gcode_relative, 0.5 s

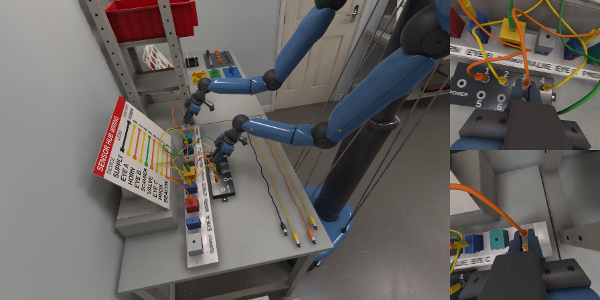R 698 -318 118, 58 0 -82, 0 -100 0, 16. L 583 -45 73, 57 0 -82, 1 -100 0, 16. Base. Camera 598 640 814, -7 -70 -71, -98 17 -7

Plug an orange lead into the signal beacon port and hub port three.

T1 G91 G1 X0.4 Y-0.6 Z0.3 A0.0 B0.0 C0.0 S0.0
T2 G91 G1 X0.0 Y0.0 Z0.0 A0.0 B0.0 C0.0 S0.0
